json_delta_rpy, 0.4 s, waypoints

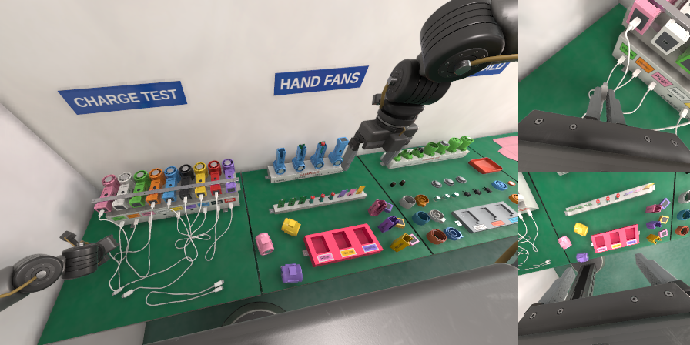R 415 -358 479, 0 0 -100, 0 -100 0, 110. L 469 500 137, 52 33 -79, 52 -86 -1, 10. Base. Camera 126 -14 838, 64 -12 -76, -18 -98 0

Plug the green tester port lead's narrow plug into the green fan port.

{"right": {"position": {"x": 0.2, "y": 0.0, "z": 0.0}}, "left": {"position": {"x": 46.2, "y": -65.5, "z": 26.0}, "rotation": {"roll": -0.2, "pitch": -0.1, "yaw": -24.0}, "grip": 0.00}, "base": {"forward": -0.1, "left": 0.0, "turn_left": 0.0}}
